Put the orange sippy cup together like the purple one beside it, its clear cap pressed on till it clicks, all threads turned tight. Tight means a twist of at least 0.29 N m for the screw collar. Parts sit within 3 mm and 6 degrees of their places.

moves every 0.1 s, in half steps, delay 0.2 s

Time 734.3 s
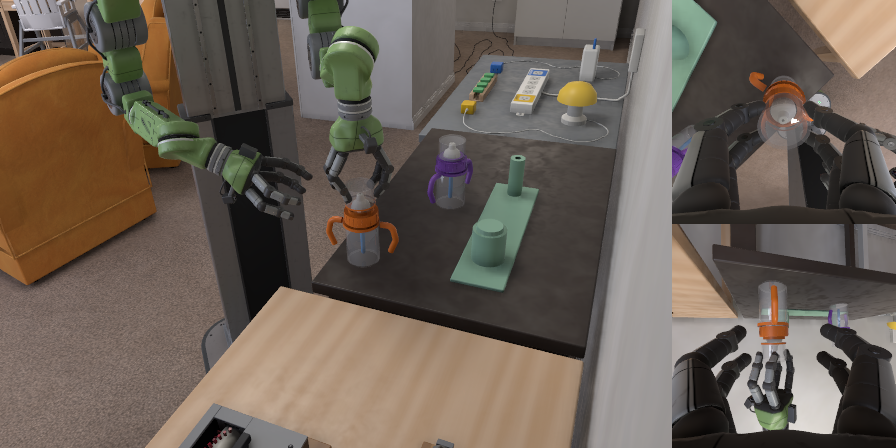C532 R473642504588545485517500598082t519451646i518549646m482548647r482451646e374608577 L504635493500600500403500474040t519528646i518472646m482473646r482528646e493592566

L500500500
Li501517495m501516496r501483495
hold
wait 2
Li501517495m501516496r501483495
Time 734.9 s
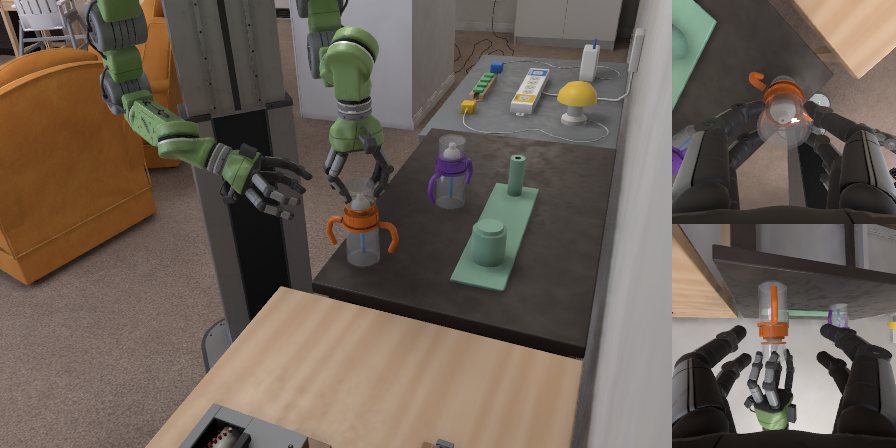C532 R473642504588545485517500598082t519451646i518549646m482548647r482451646e374608577 L504635493500600500403500474040t519528646i518472646m482472646r482528646e493592566

Li501517495m501516496r501483495
L500500503i501517495m501516495r501483495
L501504502i501517495m501516495r501483495
L501506502i501517495m501516495r501483495
L501508502i501517495m501516496r501483495
L500508500i502517495m502516496r502483495
L498508501i502517495m502516496r502483495
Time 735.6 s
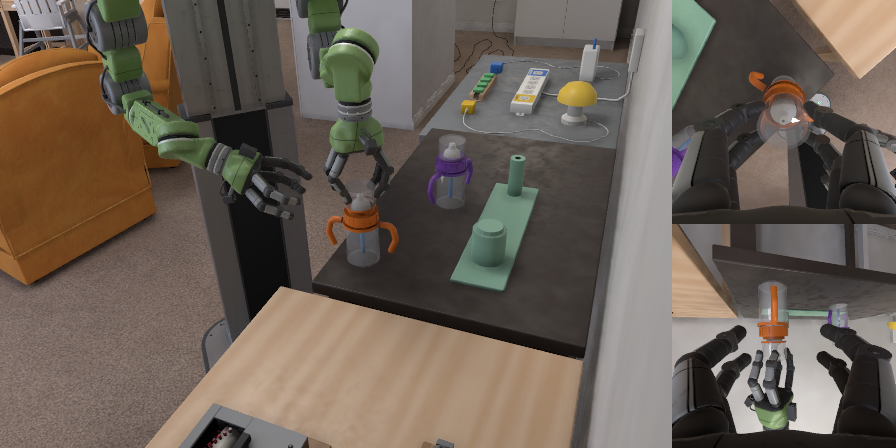C532 R473642504588545485517500598082t519451646i518549646m482548647r482451646e374608577 L504636493500600500403500474040t519528646i518472646m482472646r482528646e493592566

L498508501i502517495m502516495r502483494
L498510501i502517495m502516495r502483494
L500510500i502517495m502516496r502483495
L500516503i502517495m502516496r502483495
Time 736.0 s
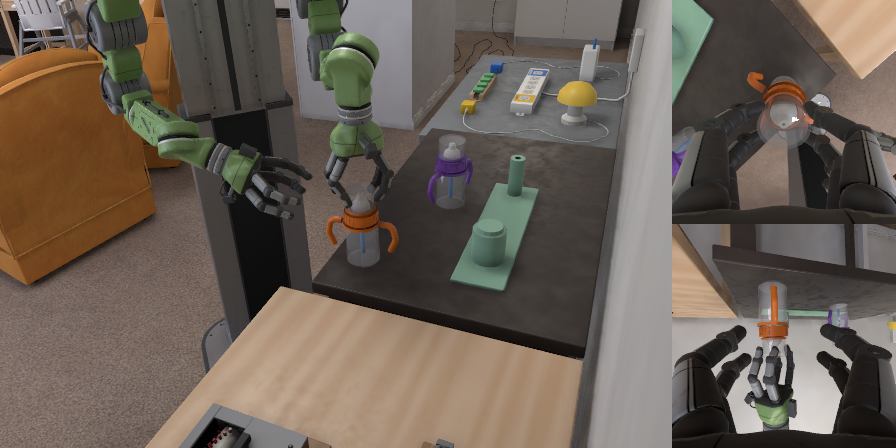C532 R473642504588545485517500598082t519451646i518549646m482548647r482451646e374608577 L504638493500600500403500474040t519528646i518472646m482472646r482528646e493593567

L500520503i502517495m502516496r502483495
L500526503i502517495m502516495r502483495
L501528502
L500528503
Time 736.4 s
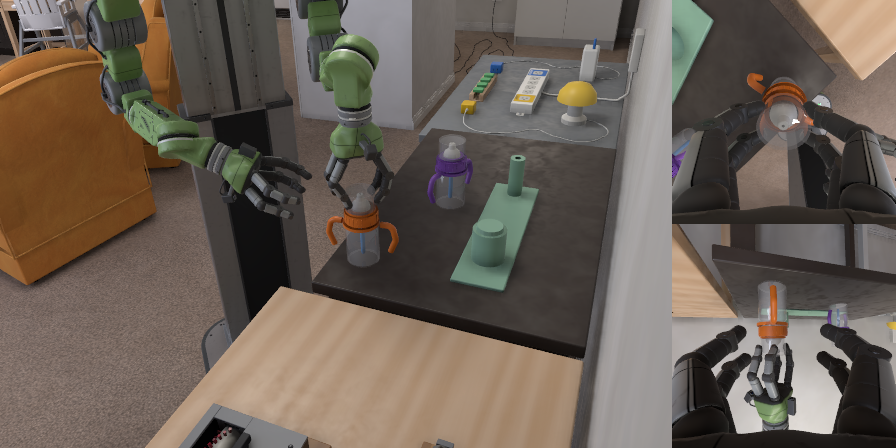C532 R473642505588545485517500598082t519451646i518549646m482548647r482451646e374608577 L504639493501600499403500474040t519528646i518472646m482472646r482527645e493594567

hold
hold
L501518502
L501510502
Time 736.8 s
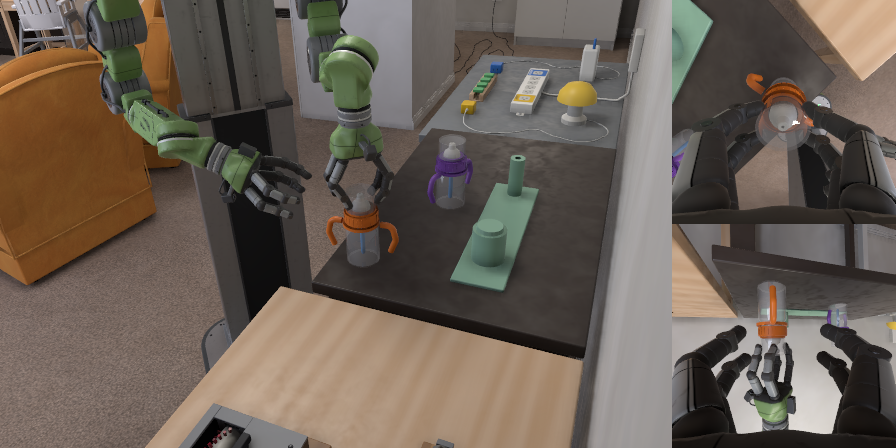C532 R473642505588545484517500598082t519451646i518549646m482548647r482451646e374608577 L504639493501600498403500474040t519527645i518471645m482471645r482526644e493595567

L501502502
L500496503
L500492503
L500490503
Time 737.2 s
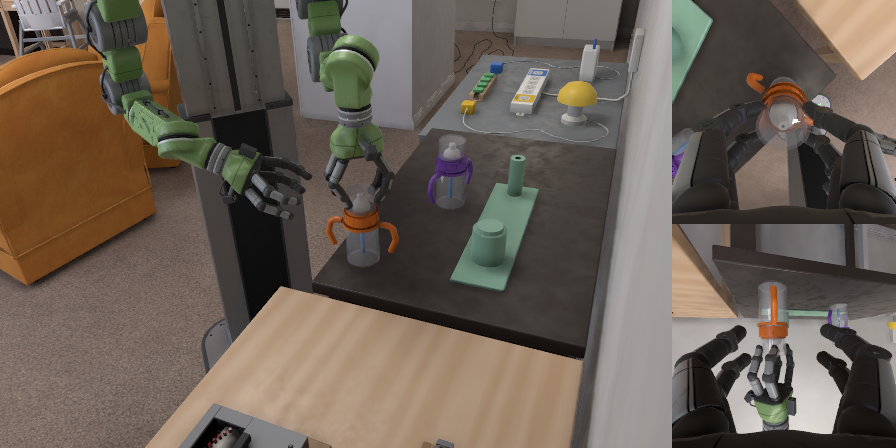C532 R473642505588545485517500598082t519451646i518549646m482548647r482451646e374608577 L504639493500600500403500474040t519527646i518471645m482471645r482527645e493594567

hold
L500494500
L500496500
hold
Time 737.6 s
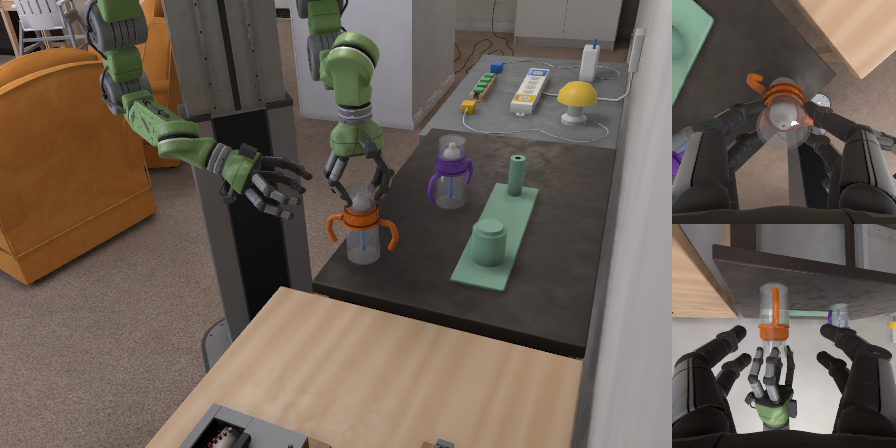C532 R473642504588545485517500598082t519451646i518549646m482548647r482451646e374608577 L504637493500600500403500474040t519528646i518471645m482472645r482527645e493593567

hold
hold
hold
L500500503
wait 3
L500504500
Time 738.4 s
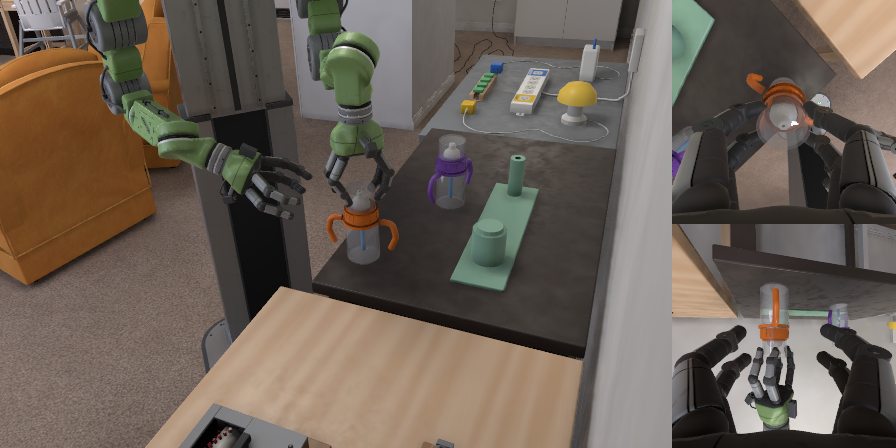C532 R473642504588545485517500598082t519451646i518549646m482548647r482451646e374608577 L504637493500600500403500474040t519528646i518471645m482472645r482527645e493593567

L500508500
L500508500
L501506502
hold
hold
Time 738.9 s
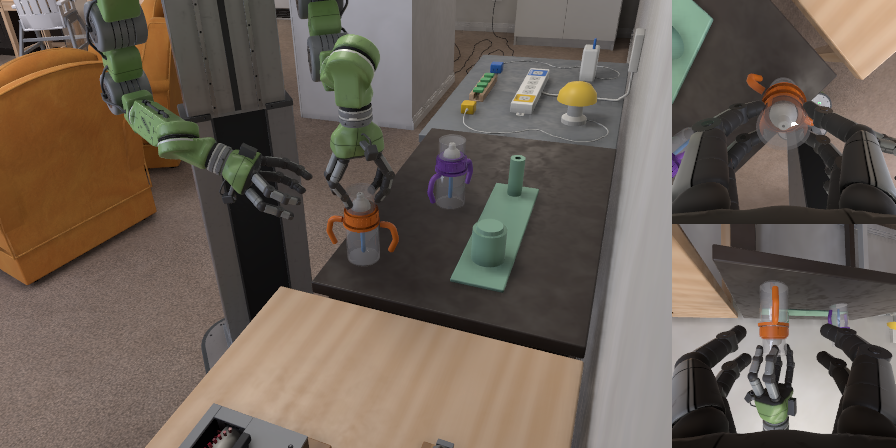C532 R473642505588545485517500598082t519451646i518549646m482548647r482451646e374608577 L504638493500600500403500474040t519528646i518471645m482472645r482527645e493594567

hold
L500500500
hold
hold
hold
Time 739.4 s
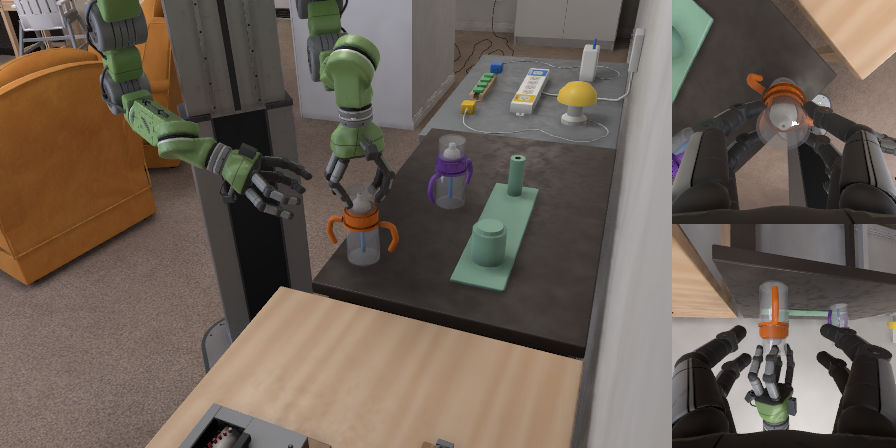C532 R473642505588545485517500598082t519451646i518549646m482548647r482451646e374608577 L504638493500600500403500474040t519528646i518471645m482472645r482527645e493594567

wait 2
L500500500
hold
Li500516496m500516496r500484496
Lt500495499i500508499m500508499r500492499
Lt500501500i500500501m500500501r500500501
Li500499500m500499500r500501500
Lt500502500i500499500m500499500r500501500
Lt500502500i500498499m500498499r500502499
L500500500t500503500i500497500m500497500r500503500
Lt499509500i500492500m500491500r500509500
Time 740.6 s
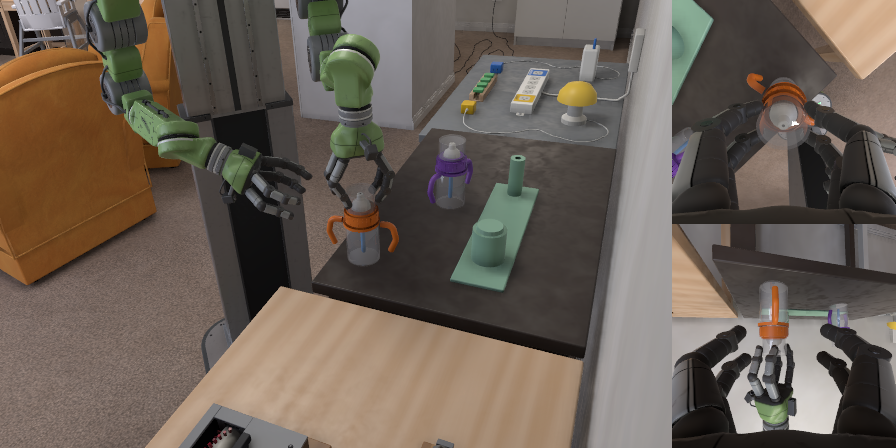C532 R473642505588545485517500598082t519451646i518549646m482548647r482451646e374608577 L504638493500600500403500474045t519530646i518469646m482470645r482529646e493594567

Li500491501m500490501r500509501
Lt499506501i500495501m500493501
Lm500498501r500503501
L500488503
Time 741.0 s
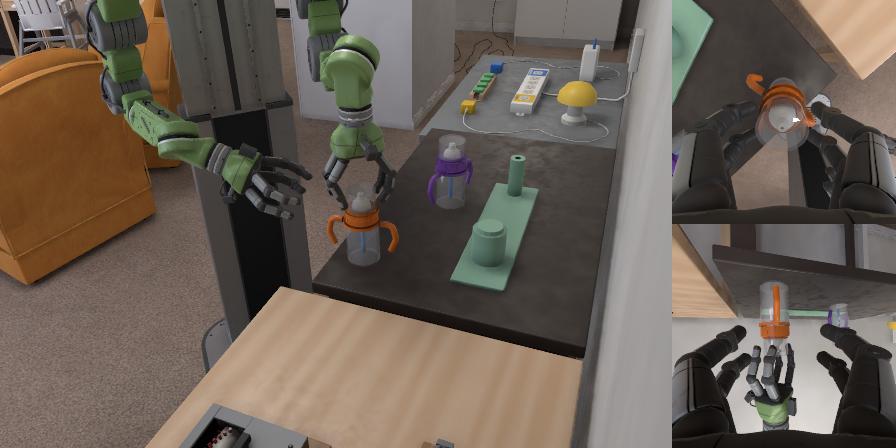C532 R473642504588545485517500598082t519451646i518549646m482548647r482451646e374608577 L504638493500600500403500474061t519538646i518461646m482461646r482537646e493594567

L500472503
L491454508494500500500m500501500
L476440515485500497500
L463442521476500497500
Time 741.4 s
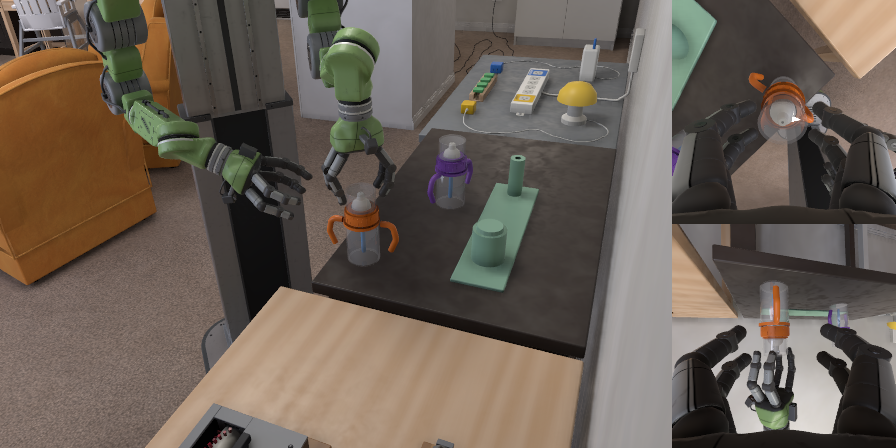C532 R473642504588545485517500598082t519451646i518549646m482548647r482451646e374608577 L504634493500600499403500474062t518539647i518461647m482460646r482539647e493592567

L457458526472500495500
L457472526469500495500
L458478525468500496500
Re500498500 L458480525468500496500e514534569
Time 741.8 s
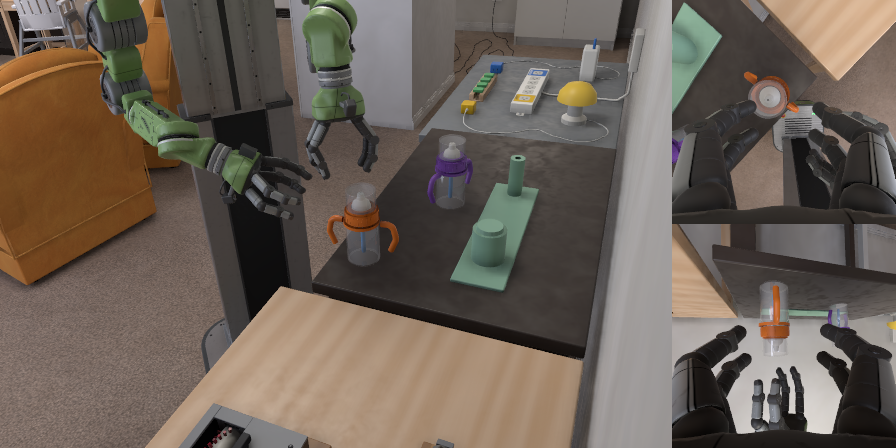C532 R473642505588545485517500598082t519451646i518549646m482548647r482451646e374608577 L496624497504598481403499474062t518539647i518461647m482461646r482539647e492592577

Re500496500 L455478528468500496500e526538562
Re500496500 L455476525472500498500e533534545
L461478523480500498500e535518528
L473486515489500499500e524506513
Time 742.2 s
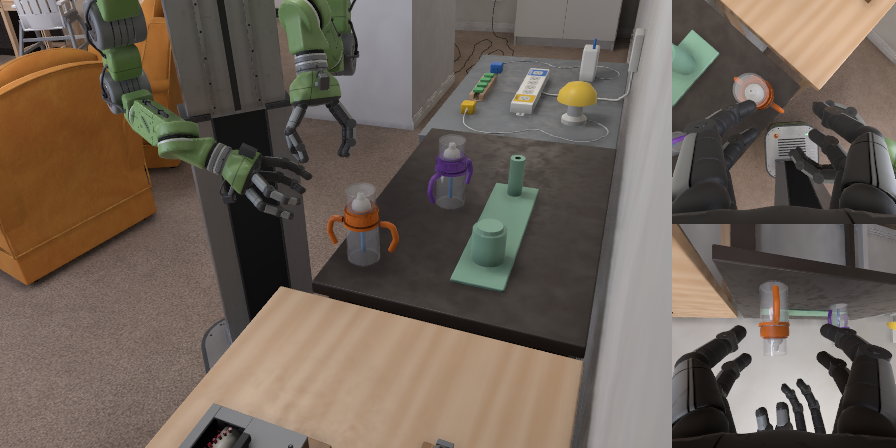C532 R473642505588545485517500598082t519451646i518549646m482548647r482451646e374607577 L487619502507590457403496475062t518539647i518461647m482461646r482539647e495600593

L487494506
R500500500 L497498500
hold
hold
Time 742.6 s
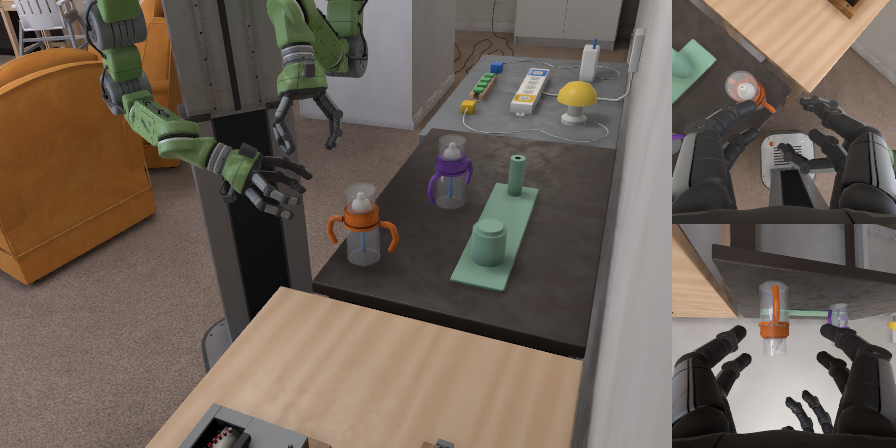C532 R473642505588545485517500598082t519451646i518549646m482548647r482451646e374608577 L482616505508587451403494475062t518539647i518461647m482461646r482539647e500602597

hold
hold
L499502498
hold
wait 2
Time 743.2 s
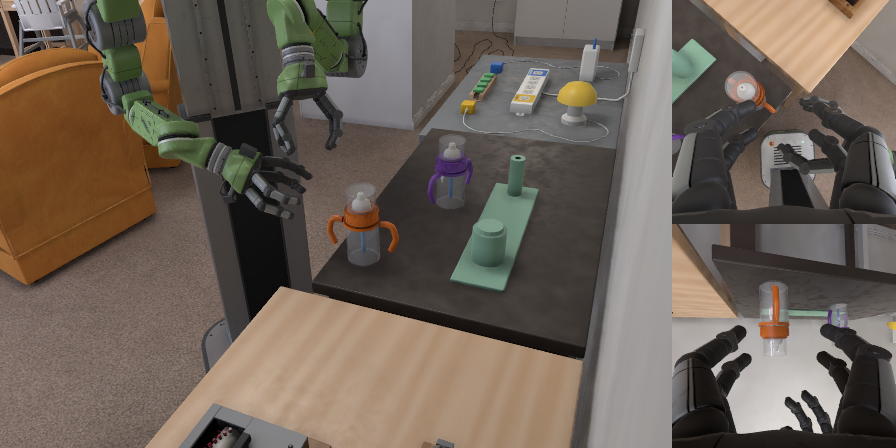C532 R473642505588545485517500598082t519451646i518549646m482548647r482451646e374608577 L482616505507587451403494475062t518539647i518461647m482461646r482539647e500602596

hold
hold
hold
hold
